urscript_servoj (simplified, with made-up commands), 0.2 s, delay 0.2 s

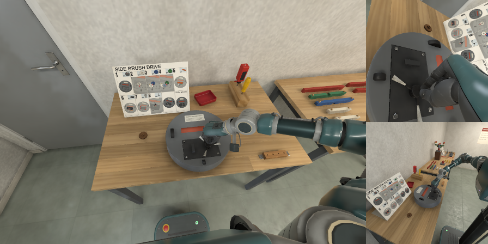R joints 73 72 -104 117 80 -30 -15, 421 -178 904, 1 0 -100, 52 86 0, 0, tips 14 41 124, 17 50 125, 7 44 70, -10 40 62, -21 40 56. Torso joints 778. Base. Camera 127 -15 1490, 58 -8 -81, -14 -99 0
servoj([1.2740, 1.2563, -1.8203, 2.0479, 1.3884, -0.5152, -0.2695])
rq_move(255)
set_thumb([0.014, 0.041, 0.124])
set_index([0.017, 0.050, 0.125])
set_middle([0.007, 0.044, 0.070])
set_ring([-0.010, 0.040, 0.062])
set_little([-0.021, 0.040, 0.056])
set_torso([0.778])
set_base([0.000, 0.000, 0.0000])

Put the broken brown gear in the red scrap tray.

servoj([1.2785, 1.2628, -1.8166, 2.0568, 1.3923, -0.5200, -0.2700])
set_thumb([0.016, 0.055, 0.119])
set_index([0.019, 0.037, 0.119])
set_middle([0.007, 0.044, 0.065])
set_ring([-0.010, 0.041, 0.057])
set_little([-0.021, 0.040, 0.053])
set_base([0.000, 0.000, -0.0003])
